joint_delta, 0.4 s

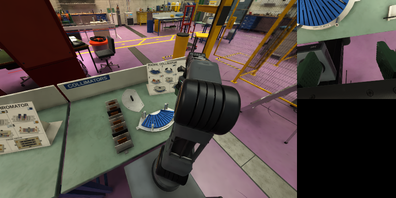R joints 46 0 104 0 76 -46, 320 -266 288, 0 0 -100, 0 -100 0, 94. Torso joints 494. Base. Camera 12 130 675, 63 -32 -71, -45 -89 0

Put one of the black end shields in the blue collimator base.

R392430617499453767460
